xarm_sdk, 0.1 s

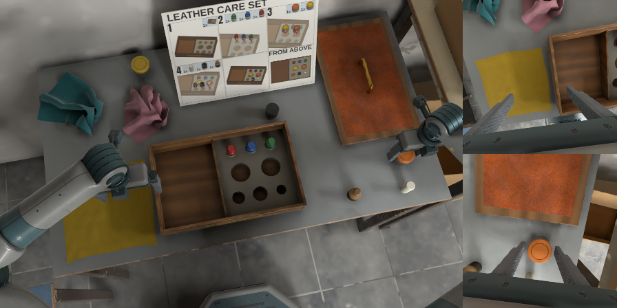R 559 -518 33, 0 0 -100, 0 -100 0, 71. L 549 249 134, 0 0 -100, 0 -100 0, 128. Base. Camera 265 48 1264, 29 -6 -95, -17 -99 1
right.set_servo_cartesian([558.9, -517.6, 33.4, -179.9, -0.2, 0.2])
right.set_gripper_position(472)
left.set_servo_cartesian([549.3, 249.4, 134.4, -180.0, 0.1, 0.0])
left.set_gripper_position(850)
base.move(0.0, 0.0, 0.0)

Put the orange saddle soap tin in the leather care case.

right.set_servo_cartesian([559.0, -517.4, 33.4, -179.9, -0.2, 0.2])
right.set_gripper_position(425)
left.set_servo_cartesian([549.2, 249.4, 134.5, -180.0, 0.1, 0.0])
